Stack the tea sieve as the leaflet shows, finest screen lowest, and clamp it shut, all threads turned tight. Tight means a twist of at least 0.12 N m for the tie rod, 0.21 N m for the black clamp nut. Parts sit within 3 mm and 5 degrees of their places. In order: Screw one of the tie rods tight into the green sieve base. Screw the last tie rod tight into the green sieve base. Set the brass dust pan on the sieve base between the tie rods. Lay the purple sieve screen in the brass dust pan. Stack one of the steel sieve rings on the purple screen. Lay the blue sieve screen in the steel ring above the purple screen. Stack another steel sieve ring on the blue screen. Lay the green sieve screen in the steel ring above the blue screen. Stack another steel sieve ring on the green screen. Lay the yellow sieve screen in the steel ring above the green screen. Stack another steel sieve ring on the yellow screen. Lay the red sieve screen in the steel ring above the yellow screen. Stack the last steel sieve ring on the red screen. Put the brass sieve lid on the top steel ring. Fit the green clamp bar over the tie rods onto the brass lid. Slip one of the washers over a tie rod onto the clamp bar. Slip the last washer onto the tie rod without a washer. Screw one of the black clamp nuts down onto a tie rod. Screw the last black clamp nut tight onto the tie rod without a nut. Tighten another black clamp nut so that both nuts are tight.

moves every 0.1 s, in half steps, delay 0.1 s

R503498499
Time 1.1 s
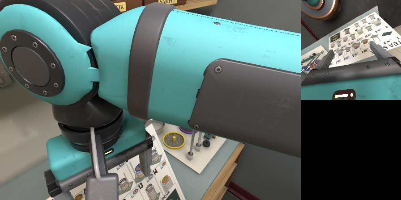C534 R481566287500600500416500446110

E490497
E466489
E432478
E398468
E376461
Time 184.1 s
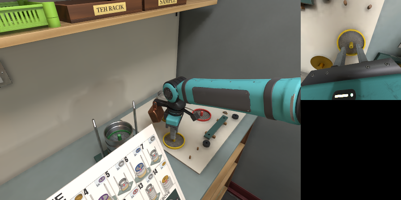C534 R520638387500600500461500408032

R501530497
hold
hold
R502498499500500500468
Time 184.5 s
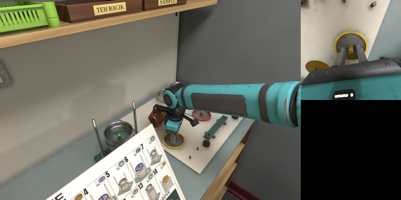C534 R520644387500600500461500408032

hold
hold
hold
hold
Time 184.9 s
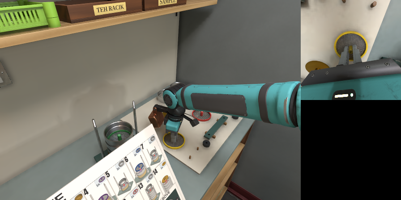C534 R520644387500600500461500408013

hold
hold
hold
R499498498
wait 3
R501482497
R500462496501500502500
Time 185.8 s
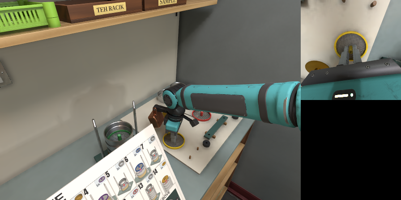C534 R520644387500600500461500408013

R493436490502500504500
R485416480502502506500
R472396464504502509500
R459382450505502513500
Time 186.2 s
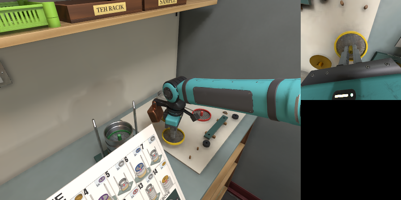C534 R518633385498600501460500408013

R447372438506502515500
R439372435506502515500
R431386438503502512500
R428404446502500510500
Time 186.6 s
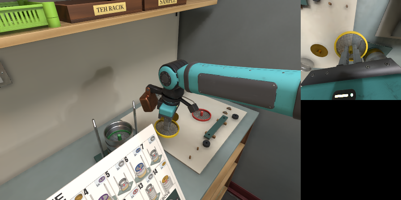C534 R509612375490599505459501409013

R422426454
R418442458
R411462458499500498500
R406478461498498495500
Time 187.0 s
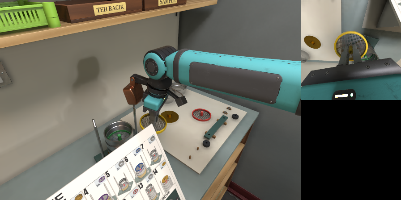C534 R495600367488599506459500409013

R397498471495498489500
R392510484493496488500
R395520504492496486500
R405524521493494488500
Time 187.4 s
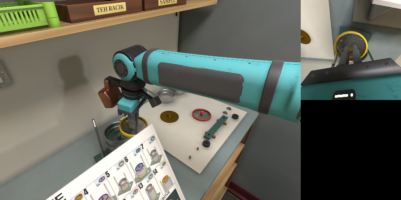C534 R477600363494600503461500408013

R427520528496496491500
R450514525498496494500
R476504514
hold
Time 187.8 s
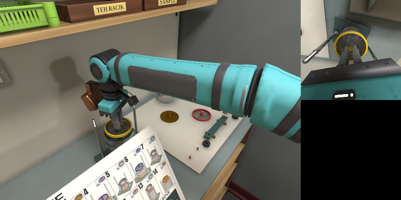C534 R465603367500600500463500407013

hold
hold
R504510500
R505520502
R505530502
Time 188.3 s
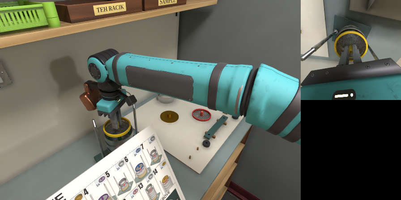C534 R464604367500600500464500407013

R504534500
R504534499
R502530499
R502518499
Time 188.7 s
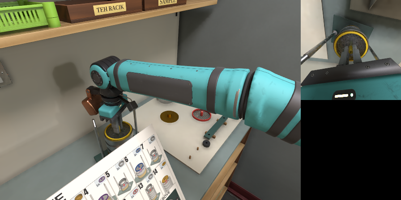C534 R464610368500600500464500407013

hold
hold
R503500501500500500519
R503496501
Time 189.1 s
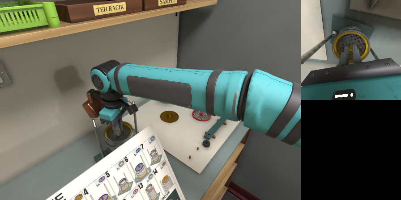C534 R464612368500600500464500407013

R503482501
R504466499500500500509
R504456505
R505456513500498500517
